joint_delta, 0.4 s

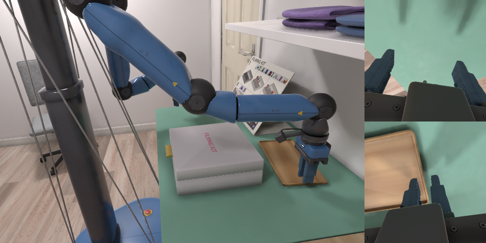R joints 13 38 52 0 -90 -6, 635 -340 41, 0 0 -100, -12 -99 0, 20. L joints 23 -10 124 0 -114 -63, 339 326 75, 0 0 -100, -64 -77 0, 94. Torso joints 683. Base. Camera 225 -867 517, 8 90 -43, 99 -12 -6

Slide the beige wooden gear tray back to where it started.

R543393757507384458540 L500500500500500500499 B500500500
